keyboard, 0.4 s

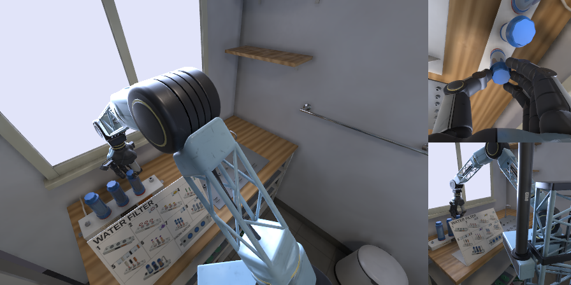R -405 618 511, -7 100 4, -91 -8 41, 34, tips 0 -27 175, 30 20 177, 0 31 178, -30 20 177. Base. Camera 1636, 0 64 77, 100 0 0

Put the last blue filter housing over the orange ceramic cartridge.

> a3 f1 s1 e37 x15
